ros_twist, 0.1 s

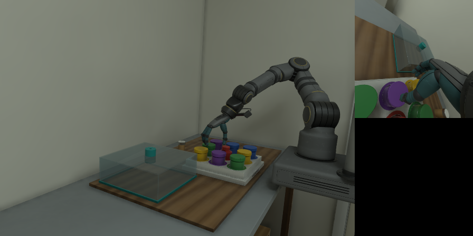R 399 179 142, 0 0 -100, 71 70 0, 58, tips 12 3 104, 18 74 105, 4 74 105. Base. Camera -6 1125 420, 52 -84 -18, -85 -53 4

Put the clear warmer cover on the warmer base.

twist: {linear: {x: 0.149, y: 0.173, z: 0.049}, angular: {x: 0.00, y: 0.00, z: 0.00}}
gripper: {position: 0.054}
thumb: {thumb_x: 0.000, thumb_y: 0.000, thumb_z: 0.000}
index: {index_x: 0.000, index_y: 0.000, index_z: 0.000}
middle: {middle_x: 0.000, middle_y: 0.000, middle_z: 0.000}
cmd_vel: {linear: {x: 0.000, y: 0.000}, angular: {z: 0.00}}
